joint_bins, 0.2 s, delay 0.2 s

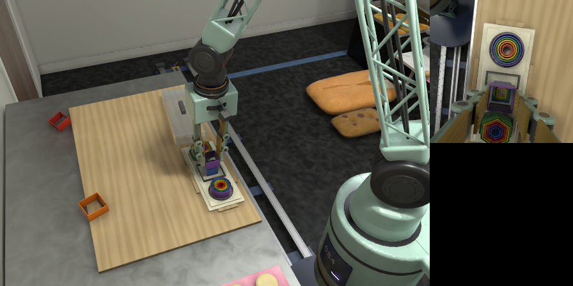R joints 43 19 136 -1 25 48, 391 -338 98, 0 -1 -100, 100 0 0, 43. Torso joints 23. Base. Camera 683 443 925, -27 -68 -68, -93 35 1

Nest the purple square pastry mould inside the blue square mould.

128 132 130 128 122 128 48 128 128 128 128
